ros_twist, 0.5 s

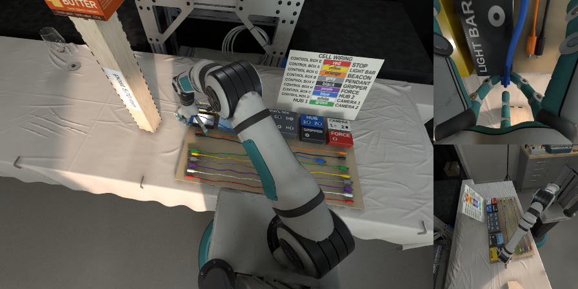R 547 416 49, 0 -3 -100, -56 83 -2, 113, tips 0 -118 127, 111 -36 130, 8 13 146, -35 49 147, -16 -4 146. Base. Camera 7 201 869, 46 8 -88, 17 -99 0

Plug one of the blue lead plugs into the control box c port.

twist: {linear: {x: -0.082, y: 0.001, z: 0.023}, angular: {x: 0.23, y: -0.11, z: -1.51}}
gripper: {position: 0.110}
thumb: {thumb_x: 0.000, thumb_y: 0.000, thumb_z: 0.000}
index: {index_x: 0.000, index_y: 0.000, index_z: 0.000}
middle: {middle_x: 0.000, middle_y: 0.000, middle_z: 0.000}
ring: {ring_x: 0.000, ring_y: 0.000, ring_z: 0.000}
little: {little_x: 0.000, little_y: 0.000, little_z: 0.000}
cmd_vel: {linear: {x: 0.000, y: 0.000}, angular: {z: 0.000}}
